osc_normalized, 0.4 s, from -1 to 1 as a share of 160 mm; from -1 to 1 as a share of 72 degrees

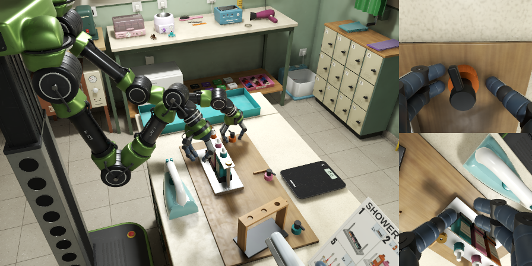R 460 -302 253, 0 0 -100, -75 66 0, 20, tips 0 -19 145, 12 18 147, -12 18 147. L 718 35 29, 0 0 -100, 99 -11 0, 48, tips 0 33 145, 12 -32 147, -12 -32 147. Base. Camera 236 -1160 1006, 21 78 -59, 96 -28 -3

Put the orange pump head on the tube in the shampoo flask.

[0.000, 0.000, 0.000, 0.000, 0.000, 0.000, 0.68, 0.000, 0.000, 0.000, 0.000, 0.000, 0.000, 0.000, 0.000, 0.000, 0.000, 0.000, 0.000, 0.000, 0.000, 0.000, 0.45, 0.000, -0.042, 0.000, 0.000, 0.051, 0.000, 0.000, 0.044, 0.000, 0.000, 0.000, 0.000]
